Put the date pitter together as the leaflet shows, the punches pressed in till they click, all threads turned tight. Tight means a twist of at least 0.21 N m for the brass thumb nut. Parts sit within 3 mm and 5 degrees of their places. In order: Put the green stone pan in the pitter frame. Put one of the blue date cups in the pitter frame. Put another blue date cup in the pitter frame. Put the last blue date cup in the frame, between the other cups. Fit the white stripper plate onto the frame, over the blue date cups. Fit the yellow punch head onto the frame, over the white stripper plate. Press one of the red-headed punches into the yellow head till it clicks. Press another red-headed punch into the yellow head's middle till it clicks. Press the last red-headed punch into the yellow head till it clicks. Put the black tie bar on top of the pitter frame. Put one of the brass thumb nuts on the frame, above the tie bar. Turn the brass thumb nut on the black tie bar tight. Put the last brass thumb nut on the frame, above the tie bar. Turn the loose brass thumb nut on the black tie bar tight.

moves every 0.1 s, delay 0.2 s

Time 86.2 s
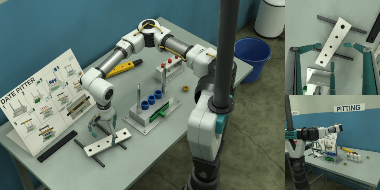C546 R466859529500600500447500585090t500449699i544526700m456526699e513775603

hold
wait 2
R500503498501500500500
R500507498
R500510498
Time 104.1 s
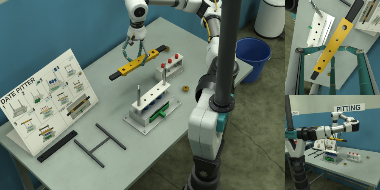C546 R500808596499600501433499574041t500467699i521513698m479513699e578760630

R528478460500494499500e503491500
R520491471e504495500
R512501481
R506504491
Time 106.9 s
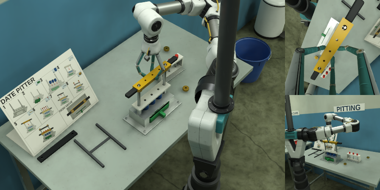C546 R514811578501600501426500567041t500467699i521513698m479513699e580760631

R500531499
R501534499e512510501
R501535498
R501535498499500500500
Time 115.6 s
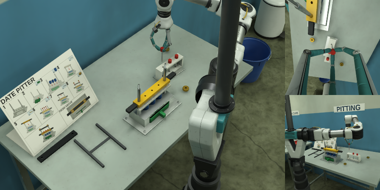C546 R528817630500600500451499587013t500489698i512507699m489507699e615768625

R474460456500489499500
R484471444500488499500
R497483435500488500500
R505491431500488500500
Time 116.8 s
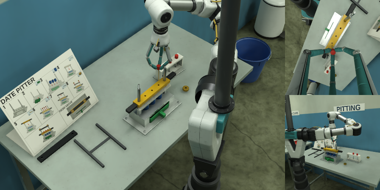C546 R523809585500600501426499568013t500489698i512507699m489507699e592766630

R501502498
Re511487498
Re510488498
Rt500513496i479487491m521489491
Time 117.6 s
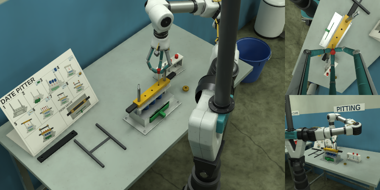C546 R523812584500600500426500568013t500488699i512507699m489507699e595764630

hold
R501502498501500501500
R502505498502500502500
R502508498
R502508498
R501506498
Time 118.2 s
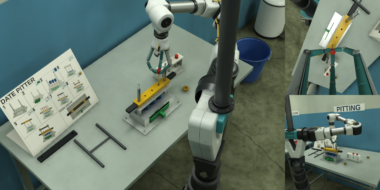C546 R523813584499600501426499568013t500488699i512507699m489507699e595764630

hold
hold
hold
R500508499t500518493i474486487m525486488
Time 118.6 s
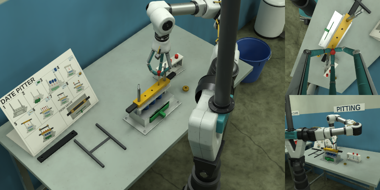C546 R524815584498600502426497568013t500488699i512507699m489507699e596765630

R500518499500500501500t500530487i459478476m539478477
R500527499t500536483i452474470m546474471
R501530499t500536483i453473470m547474470
R500531498i453473469
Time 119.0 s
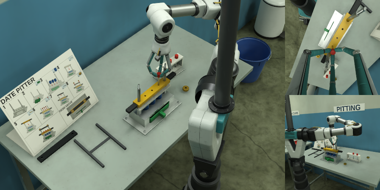C546 R524819584498600502426497568012t500489698i512507698m490507698e597765630

R500530498
R500526498
R501521498
R501518498
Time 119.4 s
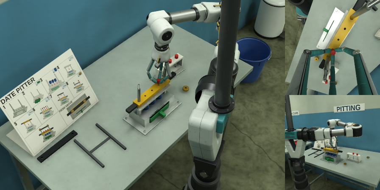C546 R523829584497600502426497568011t500490698i511507698m490507698e599768629

R500515499
R500515499
R500513499500500500500t500536482i455473472m545473472
R499508499
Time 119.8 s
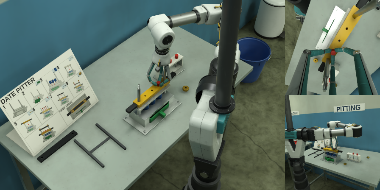C546 R524833584497600502426496568011t500490697i511508698m490507698e600769629

R499503500
R499499500
R499495499
R500495499
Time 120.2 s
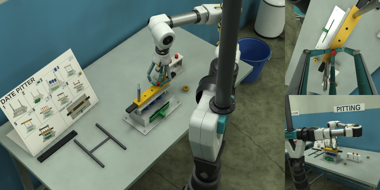C546 R524833584496600502426496568011t500490697i511507698m490507698e601769629

R500495499
hold
hold
hold
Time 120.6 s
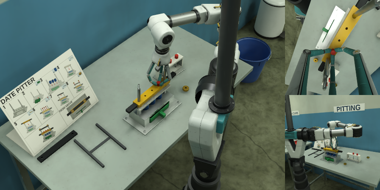C546 R524832584497600502426497568011t500490697i512507698m490507698e601769629

hold
R500498499t500528488i464479481m535479481
R500499499t500510496i487492495m513492495
Rt500499500i501500500m499500500
Rt500499500i501501500m499501500
R500499498t500499500i501501500m499501500
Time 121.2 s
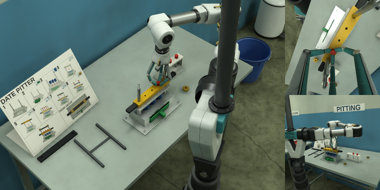C546 R524832584497600502426496568013t500489697i512507699m489507698e600769629

Rt500499500i501501500m499501500
Rt500499499i502501499m498501499
Ri501501499
Ri500501500m499501500
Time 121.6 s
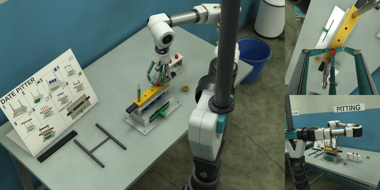C546 R523832584497600502426496568018t500486698i514508699m487508699e600769629

hold
R501493498t500496501i502501501m497502501
R501482498t500495502i503501501m497502501
R500465499t500495502i503501501m497502501e500491501
R500449500t500497501
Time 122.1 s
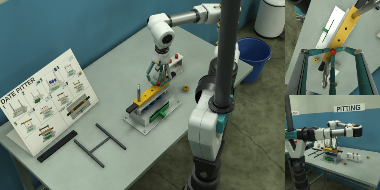C546 R524831584497600502426497568023t500483698i516510699m484510699e600769629

R502440507500501500500i502501500m499500500
R506438518500503499500t500499500m499500500
R511444533500506499500i501500500
R515454546500508499500t500499500
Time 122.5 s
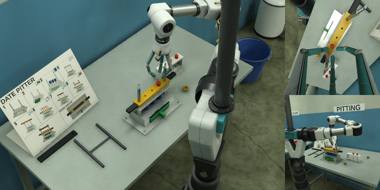C546 R524816586496600502427496568029t500479699i518511699m482511699e599765629

R518466556500510499500
R519478562500511499500
R519496561500512499500
R517517556500512499500
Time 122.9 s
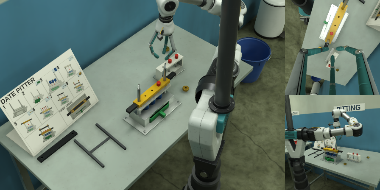C546 R528801601497600501433497574031t500478699i519511699m482511699e605764628

R516537550500512499500
R514549545500511499500
R513555542500511499500e530510488
R513556540501510499500
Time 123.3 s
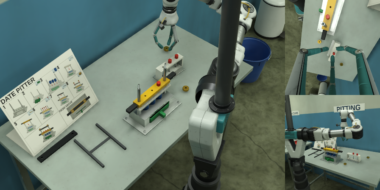C546 R533807620499600500444499583031t500478699i519511699m482511699e615767625

R513557538501510499500
R511558535501510500500
R510554527500508500500
R507547518e508504497
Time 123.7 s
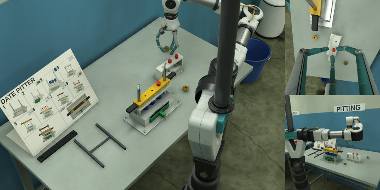C546 R538829635500600500455500589031t500478699i519511699m482511699e624770621

R504534509
hold
hold
R500500498
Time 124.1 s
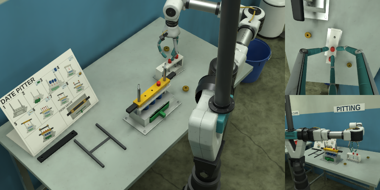C546 R539841640501600499459501591031t500478699i519511699m482511699e626771620

hold
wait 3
R501503498
R501506498501500500500
R501509498
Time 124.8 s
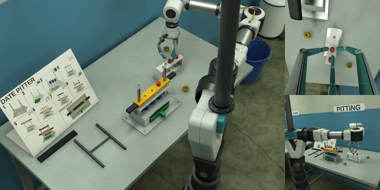C546 R539843640500600500459500591031t500478699i519511699m482511699e626771620

R501509498
R501508499
R501507499
hold
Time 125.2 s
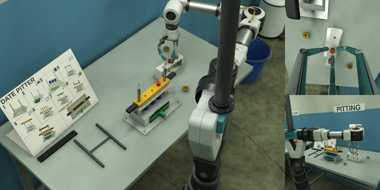C546 R539845640500600500459500591031t500478699i519511699m482511699e626771620

hold
hold
hold
Rt500504500i496498500m504498500
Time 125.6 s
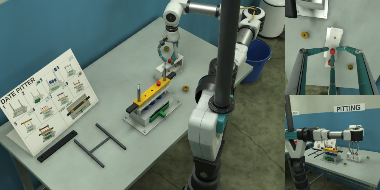C546 R540847640500600500459500591031t500478699i519511699m482511699e626771620

hold
Rt500504500i496498500m504498500
Rt500504500i496498500m504497500
Rt500504500i496498500m504497500
Rt500504500i496498500m504497500
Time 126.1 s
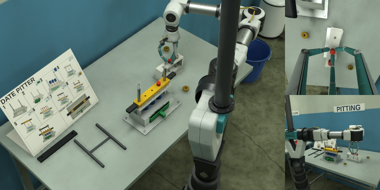C546 R540847640500600500459500591021t500482699i515509699m486509699e626771620

Rt500504500i500499500m501500500
Rt500503499i495497498m505497498
Rt500508497i487493495m513493495
Rt500514494i480488491m520488491
Rt500515494i479488491m521488491
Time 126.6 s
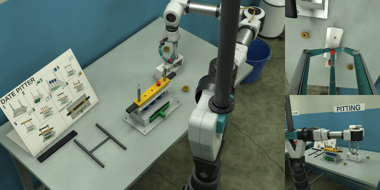C546 R540847640500600500459500591015t500486699i513507699m488507699e626771620

hold
hold
R500489498
R500476498
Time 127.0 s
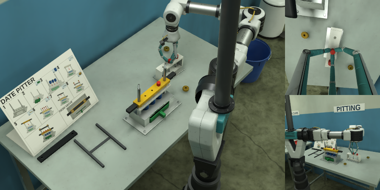C546 R540847640500600500459500591013t500488698i512507699m489506699e626771620

R500459498
R500446497
R498437493
R496433488
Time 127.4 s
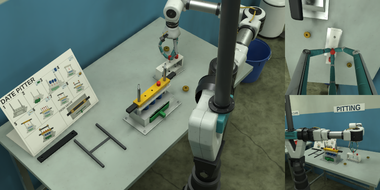C546 R540840640500600501459500591013t500488698i512507699m489506699e627770620

R493434480
R490437472
R487445462500499500500
R484451454500498500500
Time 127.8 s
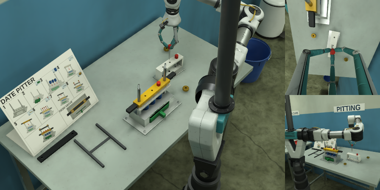C546 R538819636500600501459499591013t500488698i512507699m489506699e624769621

R481460447
R479467443500498499500e466491511
R478476439e465489511
R477484437499498500500
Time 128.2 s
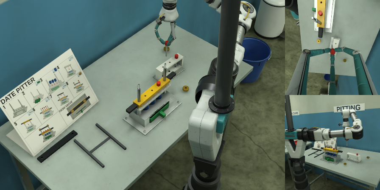C546 R533803621500600501458499591013t500488698i512507699m489506699e615767625

R477495436
R477504436499498500500
R477513437
R478519438499498500500
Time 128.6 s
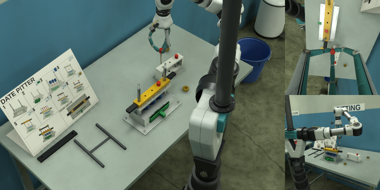C546 R525799601500600501456499590013t500488698i512507699m489506699e601764629

R481523445
R484525453t500513496m521489491
R489523468e486490500
R494519480
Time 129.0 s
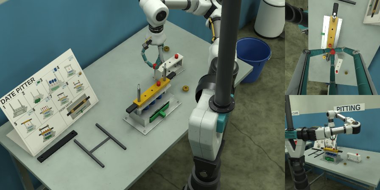C546 R517806581500600501454499589013t500488698i512507699m489506699e582764631

R498511490
hold
R500502498
hold
